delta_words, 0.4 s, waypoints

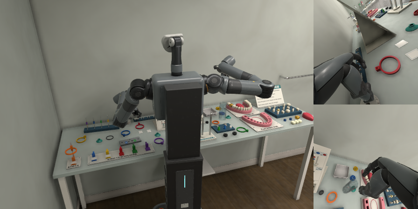R 484 572 1672, -1 100 0, 22 0 98, 17, tips 17 23 124, 26 69 125, 6 44 75, -13 40 67. L -225 858 1711, 3 100 -1, -93 3 -38, 28, tips 17 -16 108, 27 -76 109, 6 -44 75, -13 -40 66. Base. Camera 1754, -2 40 92, 100 4 0

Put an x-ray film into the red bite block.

R right 0 close 1t500499500i500499500m500500500r500500500 L right 15 down 5 away 48 tipaway 0 close 1t500500500i500500500m500500500r500500500 B500500500
